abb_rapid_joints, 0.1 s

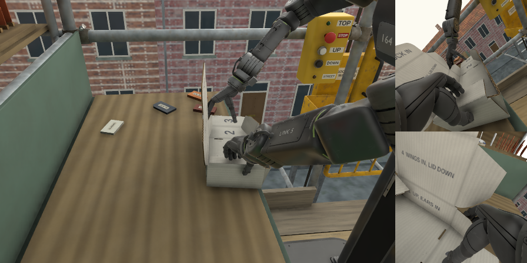R joints 20 70 -61 108 25 -24 77, 438 -278 73, 3 37 -93, 100 -7 0, 81, tips 12 -10 103, 17 89 104, 3 89 105, -11 89 102, -23 85 87. L joints 81 22 -129 95 38 -1 35, 425 -36 89, 4 -20 -98, -13 97 -21, 41, tips 12 -12 105, 18 -65 105, 4 -66 105, -10 -61 102, -23 -62 92. Torso joints 841. Base. Camera 605 507 559, -10 -83 -56, -99 11 1
T_ROB_R: MoveAbsJ [20.4,70.1,-60.8,107.9,25.0,-24.2,76.5], vmax, fine, tool0;
T_ROB_R: g_MoveTo 80.6;
T_ROB_R: Set_thumb [12.5,-9.8,103.4];
T_ROB_R: Set_index [17.3,88.6,104.0];
T_ROB_R: Set_middle [3.3,88.5,105.2];
T_ROB_R: Set_ring [-10.6,88.8,102.1];
T_ROB_R: Set_little [-23.1,84.9,87.4];
T_ROB_L: MoveAbsJ [81.3,22.3,-129.0,95.4,38.3,-0.7,35.4], vmax, fine, tool0;
T_ROB_L: g_MoveTo 41.1;
T_ROB_L: Set_thumb [11.9,-11.7,104.7];
T_ROB_L: Set_index [17.6,-64.8,105.1];
T_ROB_L: Set_middle [3.6,-65.9,104.9];
T_ROB_L: Set_ring [-10.1,-61.3,102.2];
T_ROB_L: Set_little [-23.1,-62.0,92.0];
Set_torso [840.5];
Set_base [0.0,0.0,0.0];

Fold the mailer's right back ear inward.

T_ROB_R: Set_thumb [12.5,-10.0,103.9];
T_ROB_R: Set_index [17.1,89.0,104.2];
T_ROB_R: Set_middle [3.4,88.4,105.1];
T_ROB_R: Set_ring [-10.6,89.0,102.1];
T_ROB_R: Set_little [-23.2,86.2,86.6];
T_ROB_L: MoveAbsJ [86.9,15.3,-136.5,93.8,40.5,0.2,37.5], vmax, fine, tool0;
T_ROB_L: g_MoveTo 39.6;
T_ROB_L: Set_thumb [13.0,-13.9,104.6];
T_ROB_L: Set_index [17.6,-64.9,105.1];
T_ROB_L: Set_middle [3.6,-66.0,104.9];
T_ROB_L: Set_ring [-10.1,-60.8,102.3];
T_ROB_L: Set_little [-23.1,-61.9,92.0];
Set_base [0.1,0.1,0.0];
